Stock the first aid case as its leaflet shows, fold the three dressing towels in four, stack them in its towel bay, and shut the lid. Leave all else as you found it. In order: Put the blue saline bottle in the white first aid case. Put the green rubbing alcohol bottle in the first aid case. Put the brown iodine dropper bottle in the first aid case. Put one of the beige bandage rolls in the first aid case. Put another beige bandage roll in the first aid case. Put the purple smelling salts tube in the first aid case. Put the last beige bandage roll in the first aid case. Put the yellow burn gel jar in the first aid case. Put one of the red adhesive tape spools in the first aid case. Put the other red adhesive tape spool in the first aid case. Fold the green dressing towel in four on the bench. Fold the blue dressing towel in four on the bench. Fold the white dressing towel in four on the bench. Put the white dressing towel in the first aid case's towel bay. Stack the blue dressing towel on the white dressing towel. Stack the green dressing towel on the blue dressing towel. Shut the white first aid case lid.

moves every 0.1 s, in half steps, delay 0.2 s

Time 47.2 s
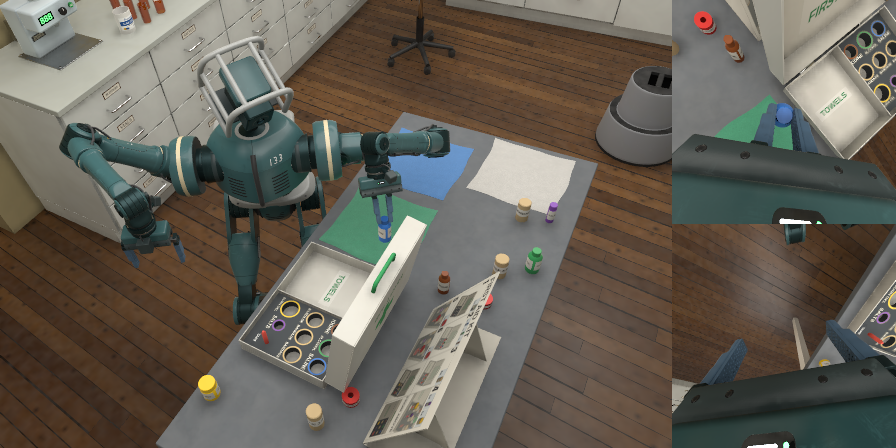C548 R360781480501600500600499508110e313725538 L509790513508587451401500484021e551781584

hold
Le499510487
Le500516486
Le500516486
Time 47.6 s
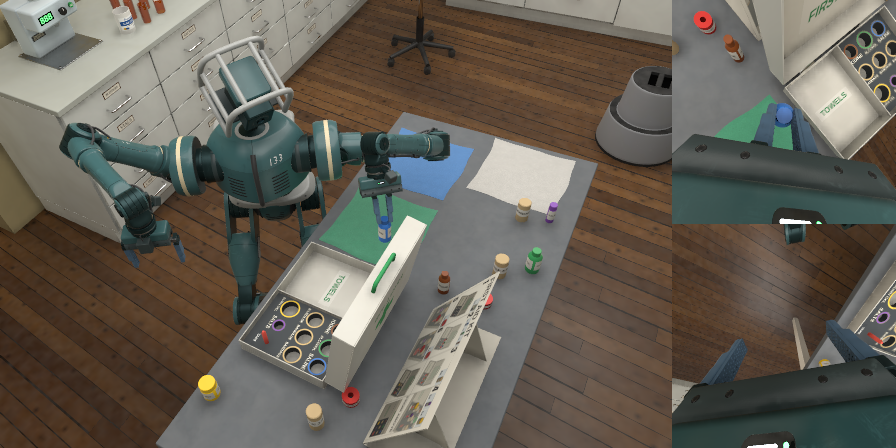C548 R360781480501600500600499508110e313724538 L509791513508587451401500484021e551784582

Le499518483
Le498522477
Le497526475
Le495528471
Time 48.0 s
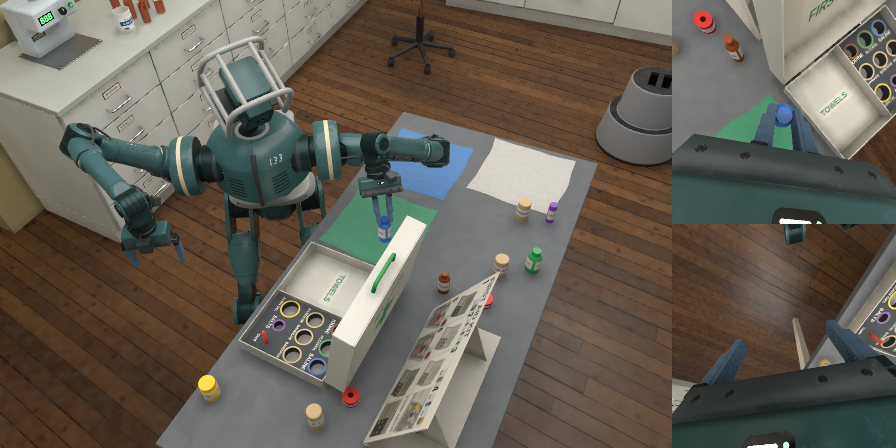C548 R360781480501600500600499508110e313725538 L509790513508587451401500484021e551788577

hold
Le498510489
hold
hold
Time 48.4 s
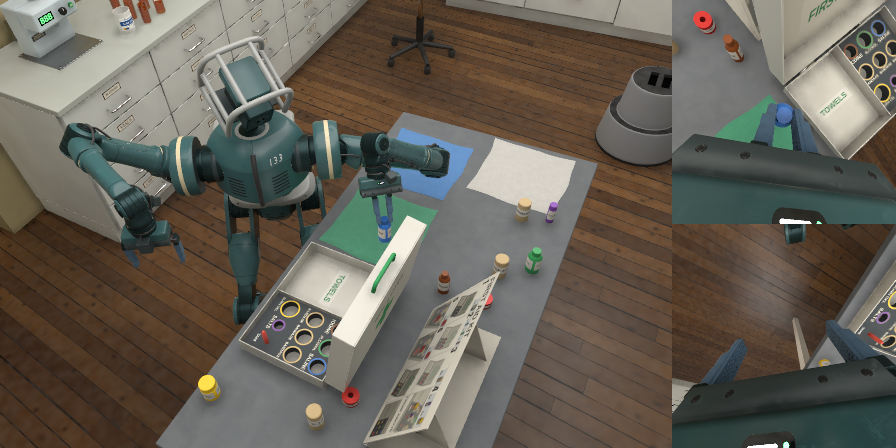C548 R360781480501600500600499508110e313724538 L509790513508587451401500484021e550792573

hold
L497506491498504499500e501500503
L492516483498510499500e500502507
L488524474500516500500e501500513
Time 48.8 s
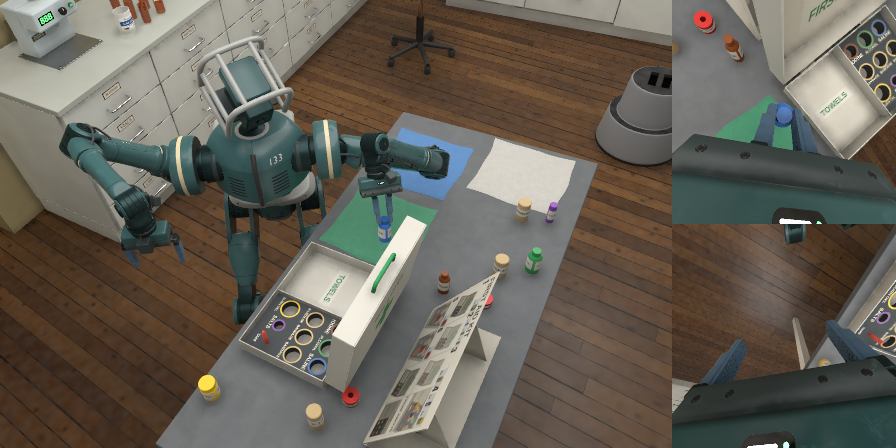C548 R360781480501600500600499508110e313725538 L509791512507587451401500485021e550793573

L484528466500520500500e502486516
L477528459500520500500e508454524
L472522458500516500500e512398536
L474512467e500346548
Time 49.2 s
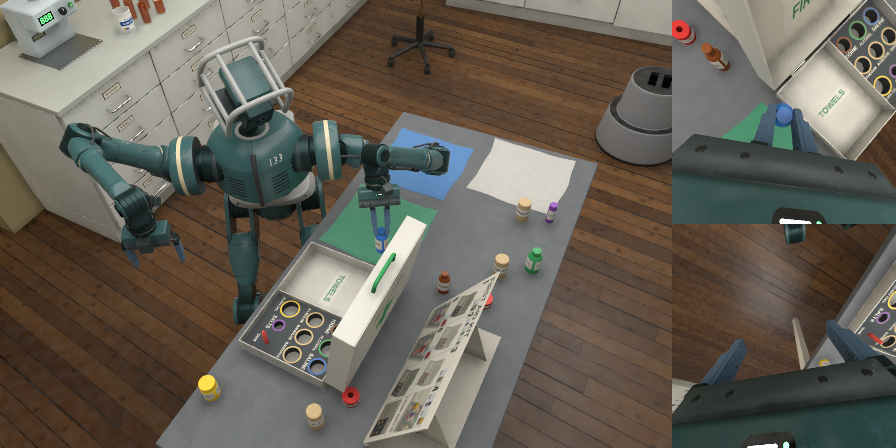C548 R360781480501600500600499508110e313724538 L505797505501587450400500499021e551788577

L477504473e484346532
L477500476499498502500e478386505
L476498475
L467496469499496502500
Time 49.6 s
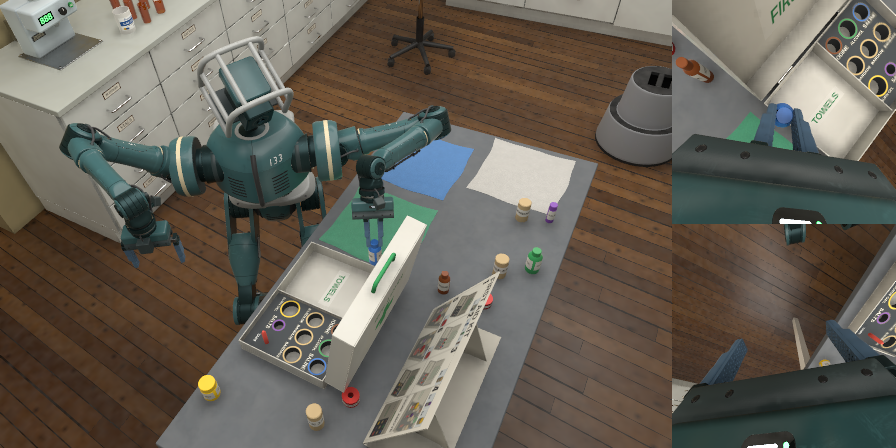C548 R360781480501600500600499508110e313725538 L501799499500587451400501502021e550762583

L460496462499496502500
L459496460499496502500
L463496465499496502500
L469496471
